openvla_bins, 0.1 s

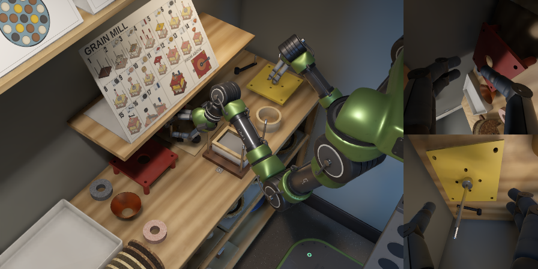R 311 -255 1924, -18 37 91, -63 67 -39, 115, tips 0 -67 145, 12 65 147, -12 65 147. L -97 -21 1676, -89 23 39, 42 74 52, 31, tips 0 24 145, 12 -24 147, -12 -24 147. Base. Camera 1427, 1 -65 -76

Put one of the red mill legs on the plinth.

128 128 128 128 128 128 232 128 128 128 128 128 128 128 128 128 124 122 134 114 136 150 62 128 128 128 128 128 128 128 128 128 128 128 128
